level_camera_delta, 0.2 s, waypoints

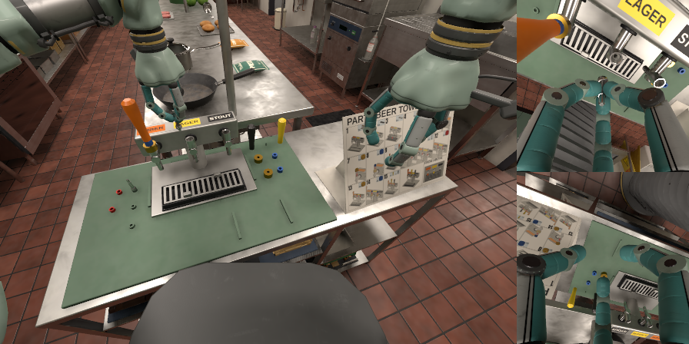R 229 238 271, 0 100 0, -99 0 -17, 45, tips 0 -31 146, 26 16 146, -26 15 146. L -203 287 442, 0 100 -1, 21 1 98, 4, tips 0 9 146, 9 -5 146, -9 -5 146. Base. Head 0 48. Camera 1383, 0 75 67, 100 0 0

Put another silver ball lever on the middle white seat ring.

R500500500500500500501t500501500i500500500m500500500 L509521526501500500496t500493497i491505495m509505495 B500500500
